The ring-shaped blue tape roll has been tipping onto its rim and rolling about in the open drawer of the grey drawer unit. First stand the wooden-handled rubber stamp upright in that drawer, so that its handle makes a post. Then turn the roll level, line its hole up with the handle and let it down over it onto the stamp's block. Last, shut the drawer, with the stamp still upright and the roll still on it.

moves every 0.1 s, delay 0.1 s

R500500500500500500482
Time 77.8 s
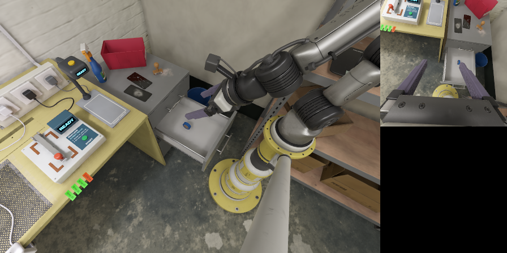C559 R507595327448577536551495586080e596504322

R498503505
R495507514500501501500
R490512525501503501500
R485517536501504502500
R483520543501504502500
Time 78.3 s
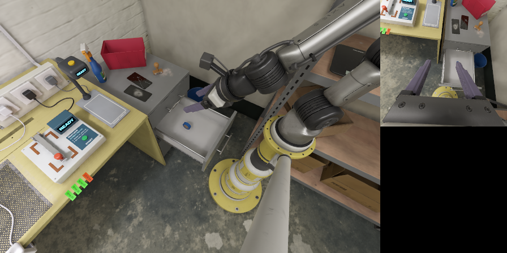C559 R503599335448576538554495584062e593505321

R483522545502504502500
R482522545502504502500
R482521545501504503500
R482521545501504503500
R482521545502504502500
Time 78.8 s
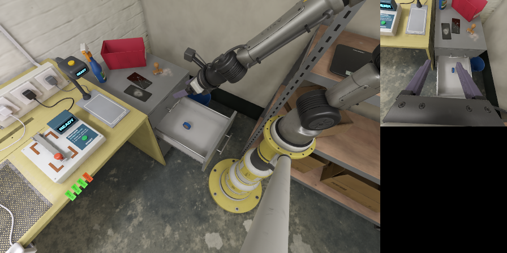C559 R494611359448574543560496580062e578512323

R482522545502504502500
R482522545502504503500
R482521545502504503500
R482521545502504502500
R482521545502505502500
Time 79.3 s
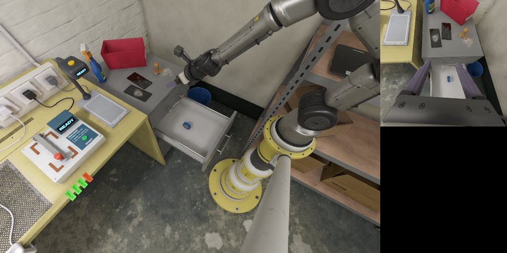C559 R484623384449571549566496575062e565525332

R481521545501505503500
R481521545501504503500
R482521545502504502500
R481521544502504502500
R481521544502504503500
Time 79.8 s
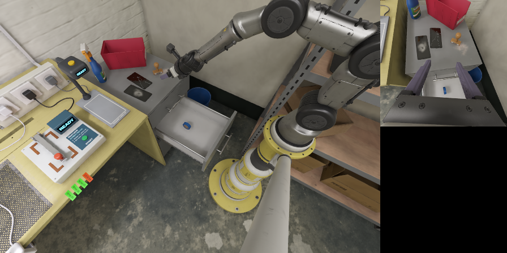C559 R474635408451568554572497569062e552541345

R481521545502504503500
R481521546502504503500
R481521545502504503500
R481521545502504502500
R481520545502504502500
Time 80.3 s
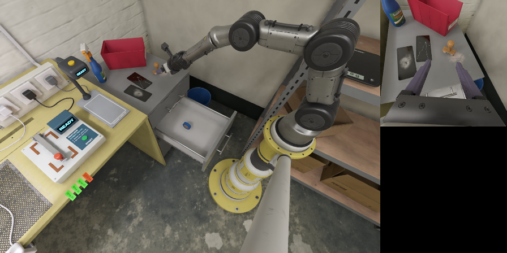C559 R464647433452564560577499563062e541559360

R481520543502504503500
R484517537501504503500
R488513527501503502500
R492507516
hold
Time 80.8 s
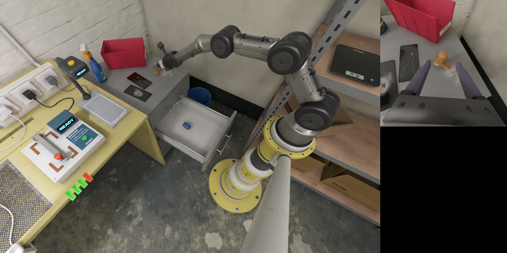C559 R457657452454562564581500558062e531574374

hold
hold
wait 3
R499499500
hold
hold
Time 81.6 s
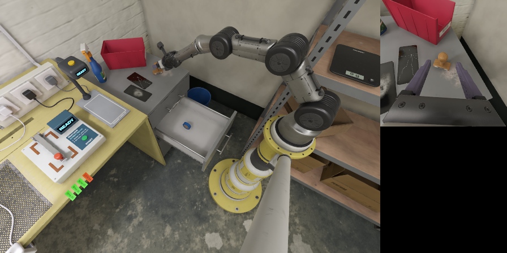C559 R456657453454561564581500558062e530575374

R500501501
R497505505
R493510510
R488514515
R486515517
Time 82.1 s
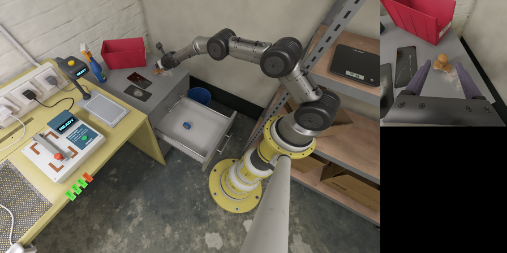C559 R454659456454561564581500558062e529578376

R489513515
R492509511
R495504506
hold
hold
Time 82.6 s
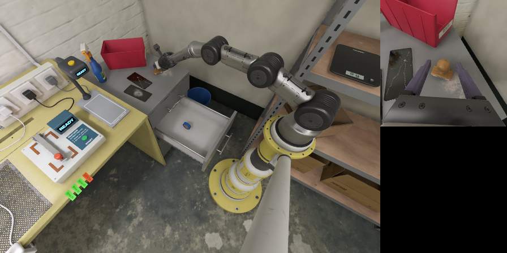C559 R449665462454561564581500558062e524586381

R500500500500500500460
R500500500500500500460
R500500500500500500460
R500500500500500500460
R500500500500500500468
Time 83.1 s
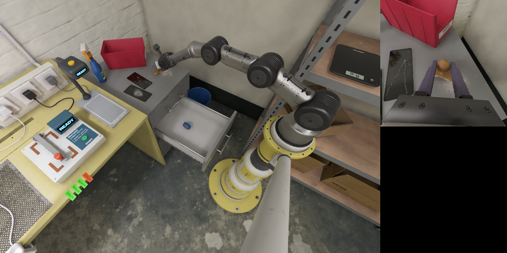C559 R449665462454561564581500558031e524587381

hold
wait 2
R502489498
R507479495
R515474489500501500500
R524476483500502500500e513462488
